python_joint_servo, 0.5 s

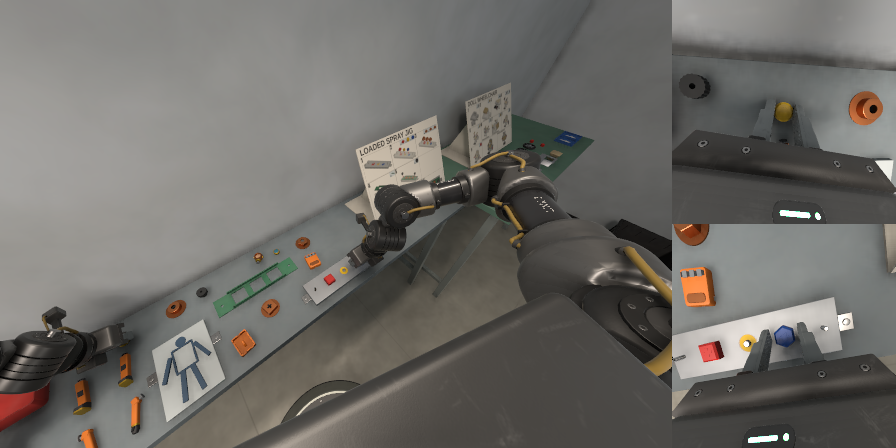R joints 76 44 -100 124 -65 -39 -35, 468 -236 28, 37 11 -92, 28 -96 0, 36. L joints 74 68 -103 118 -49 -38 -45, 471 420 17, 43 5 -90, 12 -99 0, 25. Torso joints 736. Base. Camera 124 -29 631, 62 -24 -74, -36 -93 0
right.servo_j([1.325, 0.770, -1.752, 2.156, -1.135, -0.679, -0.604])
right.gripper.move(0.036)
left.servo_j([1.288, 1.182, -1.792, 2.056, -0.852, -0.664, -0.782])
left.gripper.move(0.025)
torso.move(0.736)
base.move(0.000, 0.000, 0.000)

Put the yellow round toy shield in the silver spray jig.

right.servo_j([1.414, 0.845, -1.720, 2.215, -1.188, -0.562, -0.633])
left.servo_j([1.402, 1.182, -1.794, 2.145, -0.980, -0.622, -0.712])
left.gripper.move(0.000)
